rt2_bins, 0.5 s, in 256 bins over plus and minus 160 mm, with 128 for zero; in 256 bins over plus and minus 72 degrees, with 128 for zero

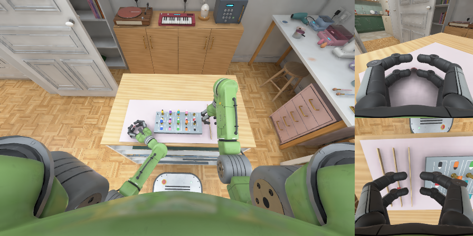R 436 -187 111, -8 0 -100, 0 100 0, 23, tips 19 -20 131, 18 19 130, -18 20 131, -18 -19 130. L 437 286 36, 66 74 -15, 75 -66 0, 7, tips 18 13 130, 18 -10 130, -18 -14 131, -18 14 131. Base. Camera 97 1 754, 48 1 -87, 2 -100 0

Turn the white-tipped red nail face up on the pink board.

0 128 128 128 128 128 128 209 128 128 128 128 128 128 128 128 128 128 128 128 127 126 127 127 129 128 240 128 128 128 128 128 128 128 128 128 128 128 128 128 128 128
